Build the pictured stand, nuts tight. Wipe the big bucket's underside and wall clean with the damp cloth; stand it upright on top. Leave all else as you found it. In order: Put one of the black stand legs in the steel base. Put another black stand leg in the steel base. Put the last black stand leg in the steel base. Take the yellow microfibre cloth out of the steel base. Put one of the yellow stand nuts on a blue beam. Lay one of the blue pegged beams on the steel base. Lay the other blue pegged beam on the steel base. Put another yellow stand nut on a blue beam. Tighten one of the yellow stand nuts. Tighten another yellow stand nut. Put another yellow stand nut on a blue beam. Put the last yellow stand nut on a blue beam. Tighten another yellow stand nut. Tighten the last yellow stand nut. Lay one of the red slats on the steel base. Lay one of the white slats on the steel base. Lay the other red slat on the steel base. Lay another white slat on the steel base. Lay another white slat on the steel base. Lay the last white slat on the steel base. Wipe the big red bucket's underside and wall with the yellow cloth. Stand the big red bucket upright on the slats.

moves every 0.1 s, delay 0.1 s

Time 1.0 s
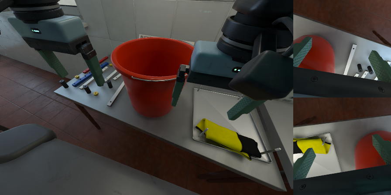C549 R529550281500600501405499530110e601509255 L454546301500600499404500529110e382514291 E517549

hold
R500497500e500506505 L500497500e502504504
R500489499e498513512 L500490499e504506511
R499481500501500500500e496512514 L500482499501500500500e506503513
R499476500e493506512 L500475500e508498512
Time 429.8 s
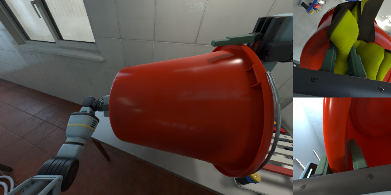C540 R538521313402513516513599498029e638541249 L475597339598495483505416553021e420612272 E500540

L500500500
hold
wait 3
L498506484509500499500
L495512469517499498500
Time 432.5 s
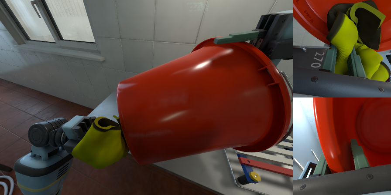C540 R539520314402515515515599499032e638540250 L480568280599497483501403522020e415628240 E500540

L499470509479500502500
L500471512479500502500
L501472514479500503500e495484530
L502472517478500502500e496482530
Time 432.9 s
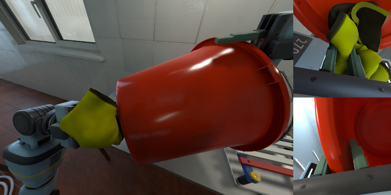C540 R540520314402513517514599500031e638541249 L477557283598497483506413548020e409622252 E500540

L504473519478500502500e495481529
L506475520479500503500
L509476522479500503500
L511476524478500503500
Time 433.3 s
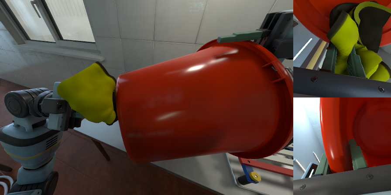C540 R541519315403513519513599500028e639541248 L475546289598497483511431571020e405614263 E500540

L513478525478500502500
L514480526478500502500
R483503493 L515482527479501503500
L516484527479501503500
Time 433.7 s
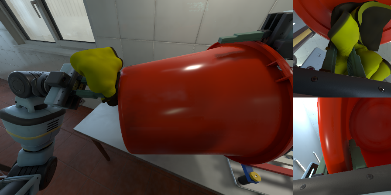C540 R542519315403513519513599500027e639541247 L475539297599497483513451586020e403605272 E500540

L518487527479501503500
L520489528479501502500
L519493528479501503500
L510495530479500503500
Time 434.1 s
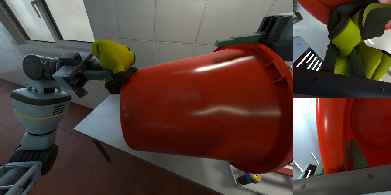C540 R540521314403516518516599499030e638540249 L478533309599497483516478596020e405597280 E500540

L506498530479500504500
L506500529479501504500
L506502529479501504500
L505505530479500504500
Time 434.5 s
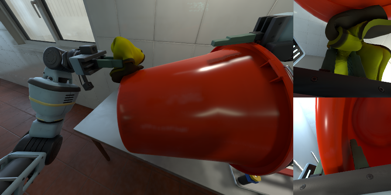C540 R538521313403515516515599498031e638540249 L482531323598496483518512598020e408591285 E500540

L505507530479500504500
L505508526481500504500
L503505515488500502500
L501502505
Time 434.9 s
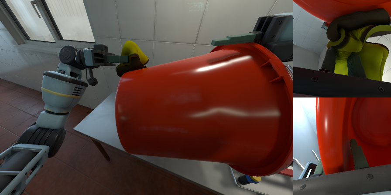C540 R538521313402514515514599498031e638540249 L485534335598496483517540590020e411585289 E500540

hold
hold
hold
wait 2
R499496500501502505500 L501504506494500501500
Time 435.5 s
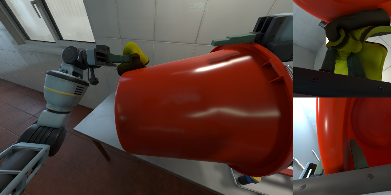C540 R538521313402514515514599498030e638540249 L485534337599496483517543589020e411585289 E500540

R500496501501503505500 L502508513490500502500
R500496501501503505500 L502510516488501502500
R500495501502503505500 L502510516488501502500
R499495501502503505500 L503511515488500503500
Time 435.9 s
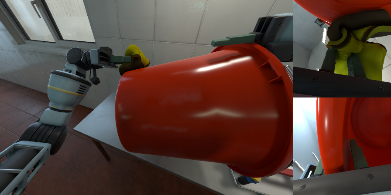C540 R538521313403515518514599497030e638540249 L485537341598496483517553583020e413584291 E500540

R500495501502503505500 L503512514489500503500
R500495501502503506500 L503513513489500502500
R500496502502504506500 L504513513488501502500
R499496502502504506500 L506513513488501503500
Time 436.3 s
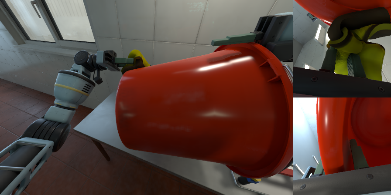C540 R538521314404515522515599496030e638540248 L486542348599496484515566574020e415582292 E500540

R499494501503504506500 L506513512488500503500
R500494501 L506514511488500502500
R500495501504504507500 L506514510488501502500
L506513508488501503500
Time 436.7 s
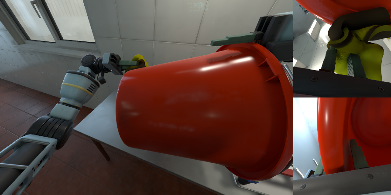C540 R538521314405517525516599495030e639539247 L488547354599495484514578561020e419580294 E500540

L505513506489501503500
L505513505489500503500
R499494502504502506500 L505513505488500502500
L504514504488501502500
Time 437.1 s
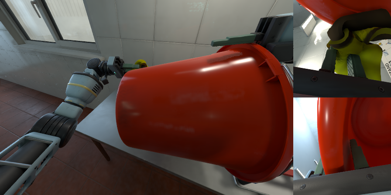C540 R538521314405516526515599494031e639540246 L490553357599496484511587548020e421579295 E500540

L504514503488501503500
L505513502488501503500
L505513502489501502500
L504513501489501502500
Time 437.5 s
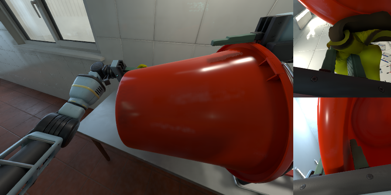C540 R538521314405516526515599494031e639540247 L492559359599496484509594533020e424579295 E500540

L504514500488501502500
L504514500488501502500e500502499
L504514500488501502500
L503514500488501503500
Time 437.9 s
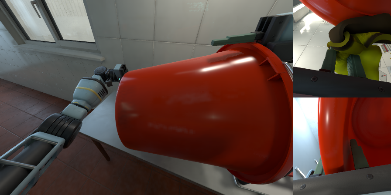C540 R538521314405516525515599494031e639540247 L493564360599496483508598519020e425580295 E500540

L504515498488501503500
L503515498488500502500
L503516497488501502500
L503521496485501503500
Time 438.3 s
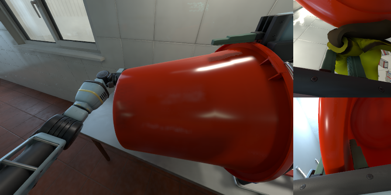C540 R538520314404515525514599494029e639540247 L495571361599496484504600500020e425581294 E500540

L502526494482501503500
L501530491480501503500
L500529489480501503500
L499528487480501504500
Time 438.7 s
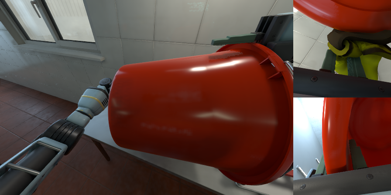C540 R538520314404513525513599495027e639540247 L495582358599496484500597476020e425587292 E500540

L499527486480501504500
L498526484480501503500
L498524482481501503500e487517486
L497522480481501503500e484516485
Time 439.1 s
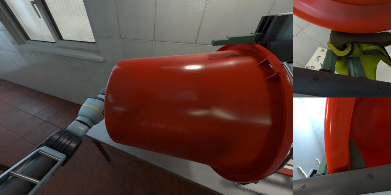C540 R538520314404513526512599496024e639540246 L495593353599496484495588452020e422595287 E500540

L497521479480501503500
L497519477480501503500
L497516477482502503500
L498509486488501502500
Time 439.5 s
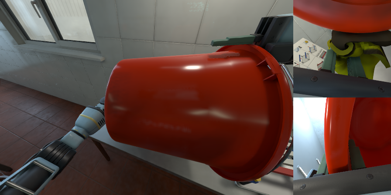C540 R538520315405512527511599497024e639541246 L494604343599496484491568427020e416603279 E500540

L499502495
L500499499
hold
hold
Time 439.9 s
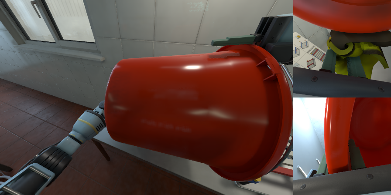C540 R538520315405512527511599497024e639541246 L493606340599496484489560421020e413605276 E500540

hold
hold
L498505489491501501500
L496510477483501503500
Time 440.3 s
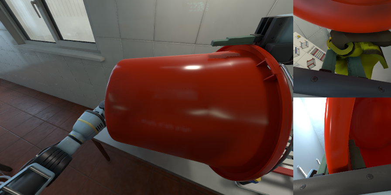C540 R538520315405512527511599497024e639541246 L493606340599496484489560421020e413605277 E500540

L495512472480501503500
L495509472480501503500
L496506471481501503500
L495503471480501503500
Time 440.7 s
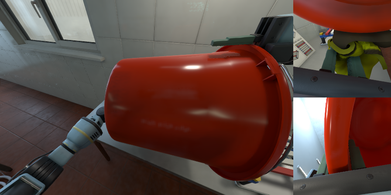C540 R538520315405512528511599497024e639541246 L492611329599496484486537408019e406610268 E500540

L495501471480501503500e476501482
L495499471480501503500
L495496471480502503500
L495494473482502502500
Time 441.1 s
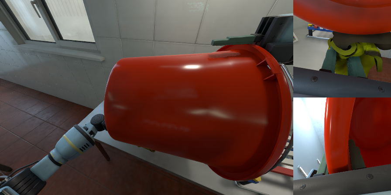C540 R538520315405511528511599497024e639541246 L490612318599497484485512402019e396611259 E500540

L497496483488501501500
hold
hold
hold
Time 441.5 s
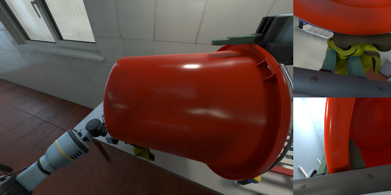C540 R538520315405511528510599497024e639541246 L488610309599496483483491402019e390610255 E500540

hold
hold
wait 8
L498494488491500502500
L495489477483501503500
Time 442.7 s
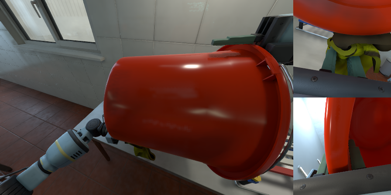C540 R538520315405511528510599497024e639541246 L488610309599496483483491402019e391610255 E500540

L494486473480501503500
L495484474480501503500
L495482476480501502500
L496480478480501502500
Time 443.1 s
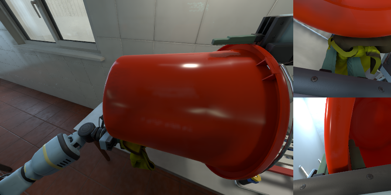C540 R538519315405509529509600498024e639541246 L486605298599497483484465408019e382606249 E500540

L496479479480501503500
R499499498 L495478480480501503500
R499497498 L495475481480501503500
L496474484481501503500e484477499
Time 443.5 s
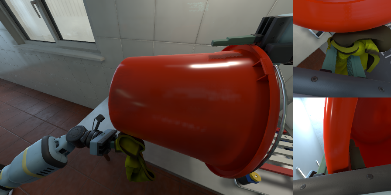C540 R538520315405512529512599498024e639541246 L484596289599496484485439422019e373599246 E500540

L497473486481501503500
L497473488480501503500
L497473491482501502500
L497478494486501502500
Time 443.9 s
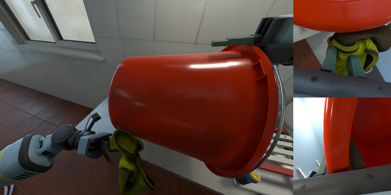C540 R538521315405512530512599498024e639541246 L483584283599497483488419442019e367589246 E500540

L495499501498500500500
L494519508511499498500
L493528513517499497500
R499496499 L493529515518499497500
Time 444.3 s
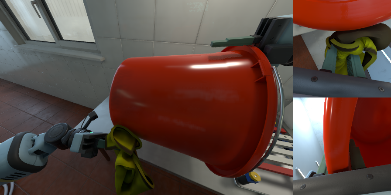C540 R538521315405513530513599498024e639540246 L481583283599496483488418444019e366588245 E500540

L494527517519499497500
L495525518519499497500
L498523519519499497500
L501522520519499497500
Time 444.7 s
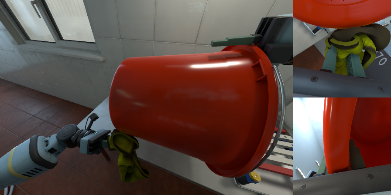C540 R538520315405512529512599498024e639540246 L478595290599496484485437424019e370596244 E500540

L504520521520499497500
L505518522520499497500
L505516524519499497500
L505514525519499497500
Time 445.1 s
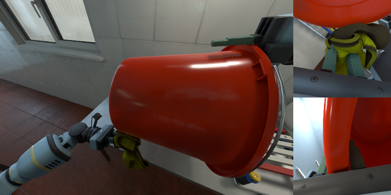C540 R538520315405512529512599498024e639540246 L479604299599496483483462409019e378604247 E500540

L505511526519499497500e519509516
L505509526519499497500e519507517
L505507527519498497500e521506517
L506504528519498496500e522505517
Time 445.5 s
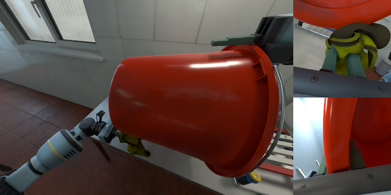C540 R538520315405512529512599498024e639540246 L481610310598496483482490402019e387608254 E500540

L506502527519499496500
L505500527519499497500
L505497528519499497500
L505495528519499497500
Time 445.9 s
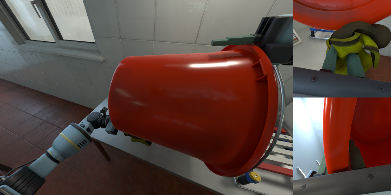C540 R538520315405511529511599499024e639541246 L483611323598496483484519403018e397610262 E500540

L505493527519498497500
L505491525518498497500
L503493515511499498500
hold
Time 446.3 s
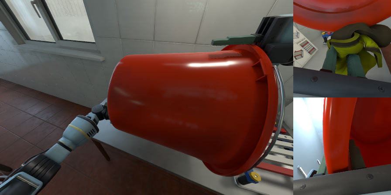C540 R538520315405510529510599499024e639541246 L485609335599497483487546412018e406607271 E500540

L500498500501500499500
hold
L501498500
hold
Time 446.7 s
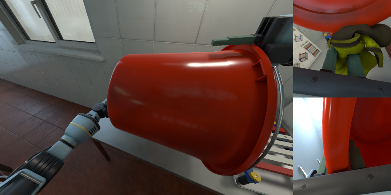C540 R538520315405510529510600499024e639541246 L485609336599497483487549414018e407607272 E500540

hold
hold
hold
hold
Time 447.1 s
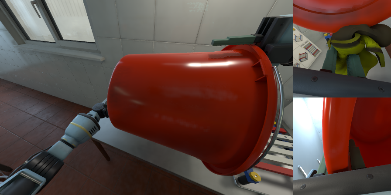C540 R538520315405510529510600499024e639541246 L485609336599497483487549414018e407607272 E500540

hold
hold
hold
hold
